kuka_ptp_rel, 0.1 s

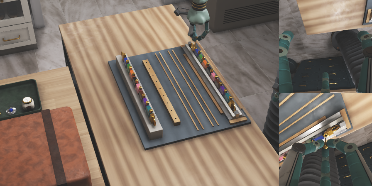R joints 87 98 -87 123 -125 109 -17, 288 -492 999, 0 0 -100, -99 -13 0, 7, tips 0 -12 146, 10 6 146, -10 5 146. L joints 112 30 -92 87 -115 124 -75, 520 152 1175, 0 0 -100, 0 -100 0, 142, tips 0 82 147, 71 -41 147, -71 -41 147. Torso joints 410. Base. Camera 1487 592 2136, -46 -57 -67, -77 64 -2

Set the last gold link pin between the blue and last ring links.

R: PTP_REL {A1 -0.47, A2 0.04, A3 -0.83, A4 -0.20, A5 0.13, A6 -1.56, A7 0.54}
R: GRIP(3.0)
R: SET_thumb({thumb_x 0.0, thumb_y 1.9, thumb_z -2.0})
R: SET_index({index_x -3.0, index_y -2.2, index_z -2.1})
R: SET_middle({middle_x 2.9, middle_y -2.0, middle_z -3.0})
